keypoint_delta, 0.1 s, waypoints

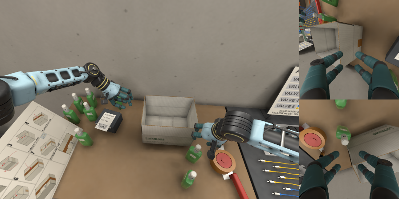R 225 530 255, -4 95 32, -92 -16 37, 44, tips 18 -30 131, 19 30 131, -19 30 131, -19 -30 131. L -112 517 431, 61 79 -5, -79 62 7, 28, tips 18 22 131, 19 -22 131, -19 -23 131, -19 22 131. Base. Head 0 49. Camera 758, 0 75 66, 100 0 0

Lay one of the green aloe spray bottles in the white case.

R488527492525489522506509488t500500500i500500500m500500500r500500500 L501500500496502501503497500i500499500m500500500r500500500 B501500500 E495499
